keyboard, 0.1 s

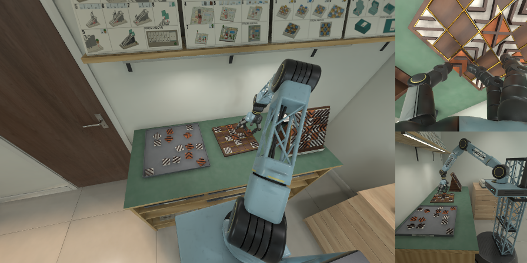R 416 843 804, 0 100 0, -86 0 51, 32, tips 0 -32 176, 30 95 176, 0 24 179, -30 95 176. Base. Head -14 47. Camera 920, 0 73 68, 100 0 0

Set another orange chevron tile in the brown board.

> f4 x15
